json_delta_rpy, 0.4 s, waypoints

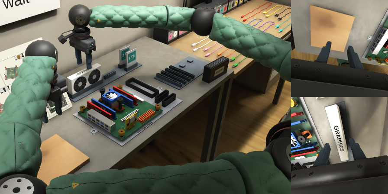R 967 -6 136, 0 0 -100, 100 -6 0, 50. L 758 337 175, 0 0 -100, -6 -100 0, 42. Camera 50 830 823, 48 -67 -57, -80 -60 3

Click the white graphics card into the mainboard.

{"right": {"position": {"x": 1.3, "y": 0.6, "z": -49.5}, "rotation": {"roll": -0.5, "pitch": -0.2, "yaw": 0.5}}, "left": {"position": {"x": 0.3, "y": 0.1, "z": -0.4}}}
